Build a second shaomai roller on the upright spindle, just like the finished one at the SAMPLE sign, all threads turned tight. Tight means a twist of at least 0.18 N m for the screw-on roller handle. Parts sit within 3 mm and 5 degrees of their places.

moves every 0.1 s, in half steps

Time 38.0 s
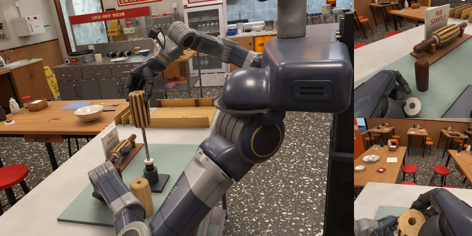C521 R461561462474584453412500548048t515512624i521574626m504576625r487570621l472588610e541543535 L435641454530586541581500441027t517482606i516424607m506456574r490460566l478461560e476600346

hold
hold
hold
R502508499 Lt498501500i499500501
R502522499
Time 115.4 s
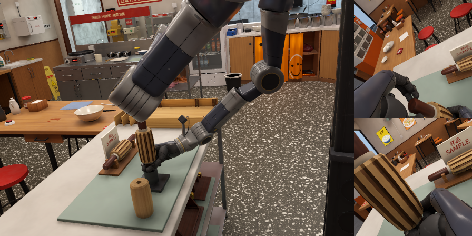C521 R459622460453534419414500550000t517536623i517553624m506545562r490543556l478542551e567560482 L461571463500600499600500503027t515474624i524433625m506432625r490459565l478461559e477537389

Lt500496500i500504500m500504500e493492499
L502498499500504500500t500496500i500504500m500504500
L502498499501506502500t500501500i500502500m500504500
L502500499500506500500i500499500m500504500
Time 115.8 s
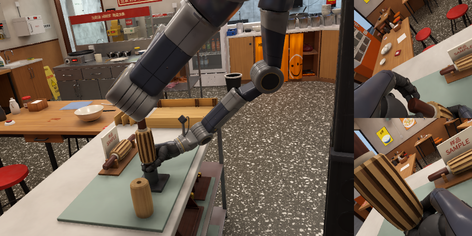C521 R459622460453534419414500550000t517536623i517553624m506545562r490543556l478542551e567560482 L461571464500600499600500499022t515473625i524436625m506437625r490459565l478461559e476536388

L502500499500510500500m500504500
L504498498500518500500t500498500i500501500m500499500
L504498498500536500500t501490498i499505499m500502499r500500499
L502500499500558500500t501486497i499507499m500504498r500500497l501500497e486496442
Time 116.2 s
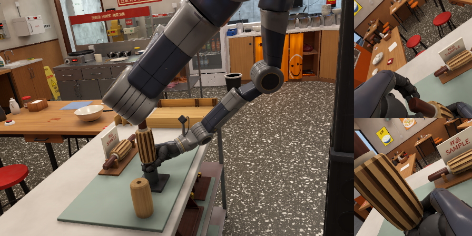C521 R459622460453534419414500550000t517536623i517553624m506545562r490543556l478542551e567560482 L462571463500600499598500478020t515472624i524436625m506438625r490459565l479461559e475537384

L502500499502582499500i499506498
L503500496502600499500t501487496i499508497m499504498r500500497e483480407
L503500496502606499500t501485496i499510497m499505498r500500497l500500498
L504500498500604500500t501481494i498512497m499507497l500500498
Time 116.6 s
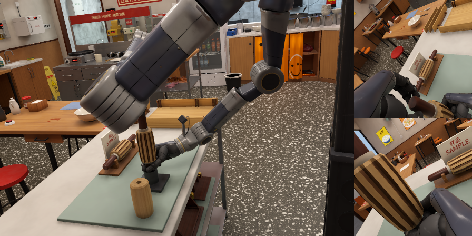C521 R459622460453534419414500550000t517536623i517553624m506545562r490543556l478542551e567560482 L462571463500600499557499418017t515470624i524435625m506440624r490460561l479461555e472532366

L504500498500598500500t501480493i498513496m500507497r500500497l500499498
L502500499501590497500t502478492i497515495m500508497l501499498
L502500499501584497500r500499497l500499498
L502500499500582500500m500507497l500499498
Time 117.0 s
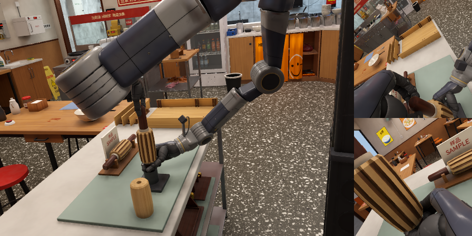C521 R459622460453534419414500550000t517535623i517553624m506545562r490543556l478542551e567560482 L462571463499600499493499400017t515469624i524435625m506441624r490459558l479459553e466523360

L502500499500584500500t501478492
L503500501499592498500r499499499l500499499
L503500501499600498500e483478577
L504500500499604498500
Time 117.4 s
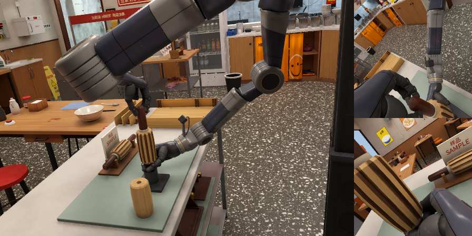C521 R459622460453535419414499550000t517535623i517553624m506545562r490544555l478542551e567560481 L462571463500600500430500429017t515469624i524435625m506440624r490458557l478458552e463519371

L504500498500608500500r500499499l500500499
L504498498500610500500e499458620
L504498498498610501500t500481493i498514495m500506497r500499499
L504498498499598503500t500486496i499512497m501503499
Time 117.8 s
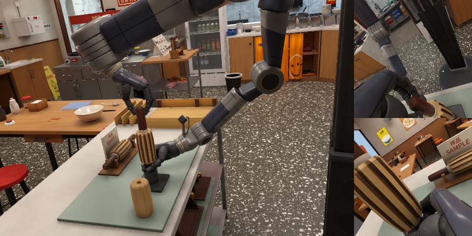C521 R459623460453535419414499550000t517535623i517552624m506545562r490544555l478542551e567560481 L462571463500600500400500493017t515469624i524435625m505441624r490457556l478458551e463511395

L504498498498580501500
L503498496498552501500
L501498497500522500500t500482494i498513496m500504498
Lt500480493i497514495m500505498
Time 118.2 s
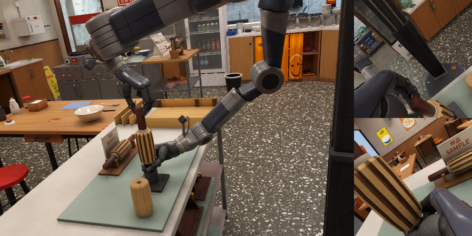C521 R459622460453535419414500550000t517535623i517553624m506545562r490544555l478542551e567560481 L462571463500600500406500533017t515470624i524435626m506441624r490457556l478458551e466508407

Lt501477492i497515495m500507497
Lt501479492m500506497
Rt499514495 L503498496499498503500t500490497i499507498m500503499
L503498496499496503500t500501500i501500500m500499500
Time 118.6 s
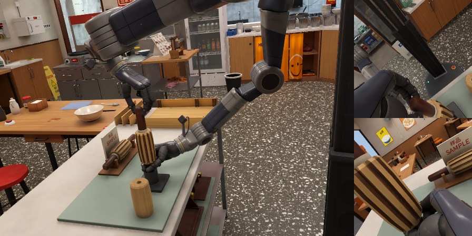C521 R459623460453535419414500550000t517535623i517552624m506545562r490544555l478542551e567560481 L462571463500600500405500532017t515470624i524435626m506441624r490457556l478458551e466508407

L503500496500494500500t500502500i500498500m500498500
L504500498500492500500t500502500i500497500m500496500
L502492499500480500500t500503500i500496500m500496500e491494482
L502480499500460500500t501508500i500492500m500489500r500501502l500501502
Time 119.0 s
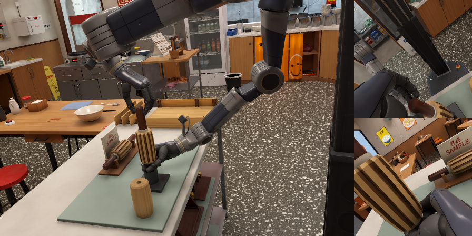C521 R459622460453534419414500550000t517535623i517553624m506545562r490544556l478542551e567560481 L462570463500600499402500520026t514474624i524431626m506436624r490457556l478458551e465507405

L501472497500438500500t501514500i500488500m500483501r500501504l500501503
L504472498503418501500t500510500r500503505l501502506
L502472499503408501500m500493500r500501506l501501504e481520398
L501472497502406499500t500501500m500499500r500500504e488516400
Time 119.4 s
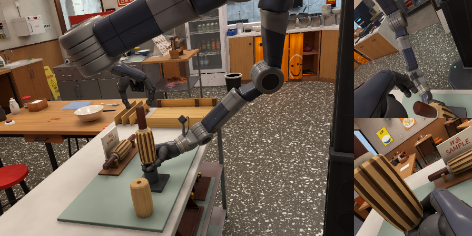C521 R459622460453534419414500550000t517536623i517553624m506545562r490543556l478542551e567560481 L462564463499600500409499459050t515485624i524421626m506420625r490460562l478460556e460511386

L502480499500406500500r500500504l500500502e500520405
L503490501500404500500r500500502e507522413
L504496500502406499500r500500502l500500502e510516422
L504498498502410499500r500500501
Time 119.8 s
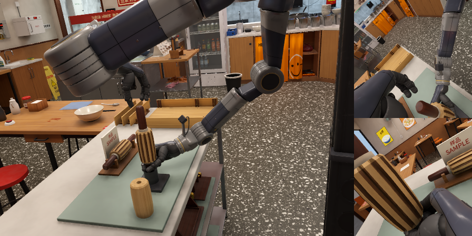C521 R459622460453534419414500550000t517536623i517553624m506545562r490543556l478542551e567560482 L462562462499600499458499409050t515486624i524420626m506421625r490459565l478460558e461514366

L503498501502418499500
L503500501502430499500
L503500501500452500500l501501501e500494487
L504498503500480500500
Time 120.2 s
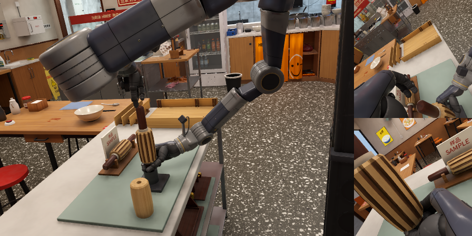C521 R459622460453534419414500550000t517536623i517553624m506545562r490543556l478542551e567560482 L462562463500600500501500400050t515486624i524420626m506421625r490460566l479461559e463515359

L503498501500496500500
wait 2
Lt500501500i499499500m500501500
Lt500506501i498492501m499510497
Lt500516501i495483501m499528479
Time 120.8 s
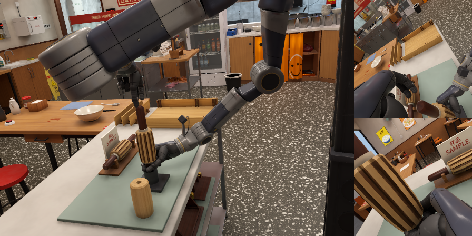C521 R459622460453534419414500550000t517536623i517553624m506545562r490543556l478542551e567560482 L462562463500600500501500400052t515487624i523418626m506424624r490460566l479461560e463514359

Lt500520500i494481499m500533460
Lt500519498i494483497m500521461
Li496491497m501508475
Lt500506498m501501488
